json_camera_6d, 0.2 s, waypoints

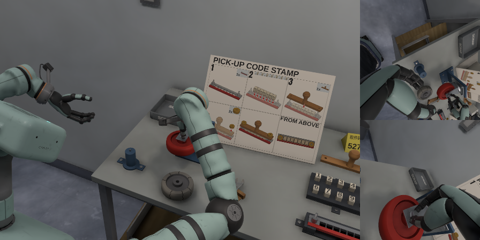R 8 42 1106, 1 79 61, -10 -61 79, 2, tips 12 29 104, 14 50 104, 6 37 53. L -270 -38 1064, 100 2 1, 3 -80 -60, 45, tips 13 -11 104, 18 -68 105, 4 -68 105. Base. Camera 1682, 3 -80 -60
{"right": {"position": [0.008, 0.042, 1.106], "rotation": [-0.995, 0.066, -0.074, -0.099, -0.608, 0.788], "gripper": 0.002, "thumb": [0.012, 0.029, 0.104], "index": [0.014, 0.050, 0.104], "middle": [0.006, 0.037, 0.053]}, "left": {"position": [-0.270, -0.038, 1.064], "rotation": [0.005, -0.600, 0.800, 0.027, -0.799, -0.600], "gripper": 0.045, "thumb": [0.013, -0.011, 0.104], "index": [0.018, -0.068, 0.105], "middle": [0.004, -0.068, 0.105]}, "base": [0.000, 0.000, 0.000]}

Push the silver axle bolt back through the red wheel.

{"right": {"position": [0.008, 0.041, 1.106], "rotation": [-0.999, -0.024, 0.033, 0.041, -0.602, 0.797], "gripper": 0.000, "thumb": [0.015, 0.039, 0.101], "index": [0.015, 0.041, 0.102], "middle": [0.006, 0.037, 0.053]}, "left": {"position": [-0.270, -0.038, 1.064], "rotation": [0.005, -0.600, 0.800, 0.027, -0.799, -0.600], "gripper": 0.045, "thumb": [0.014, -0.011, 0.104], "index": [0.018, -0.068, 0.105], "middle": [0.004, -0.068, 0.105]}, "base": [0.000, 0.000, 0.000]}
